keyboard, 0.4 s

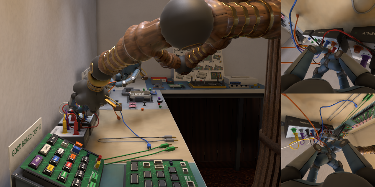R -101 195 1288, -36 59 -72, 4 -77 -64, 0, tips 0 21 145, 10 -1 173, 0 -24 103, -9 -1 173. L -216 283 1203, -35 64 69, 25 77 -59, 0, tips 0 -20 147, 13 0 176, 0 24 106, -13 0 175. Base. Camera 383, 0 18 98, 100 0 0

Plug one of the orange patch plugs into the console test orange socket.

R> thumb 0 0 1 L> a1 w2
